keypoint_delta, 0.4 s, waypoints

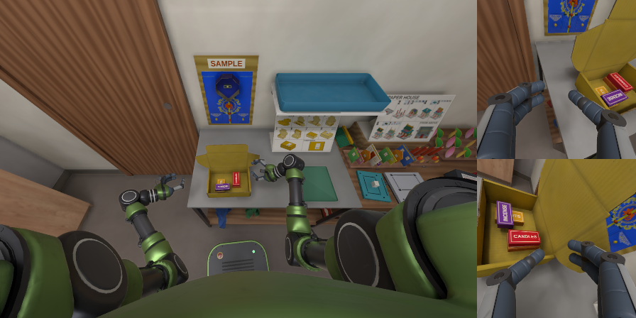R 87 776 436, -68 51 53, 19 -58 79, 36, tips 0 -27 145, 12 25 146, -12 26 146. L -323 772 369, 30 50 81, 94 0 -34, 36, tips 0 27 145, 12 -26 146, -12 -26 147. Base. Head -6 57. Camera 1725, 0 84 54, 100 0 0

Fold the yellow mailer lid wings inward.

R513506491493485515528502522t500500500i500499500m500500500 L501500501503500498495500501t500500500i500500500m500500500 B500500500 E501500
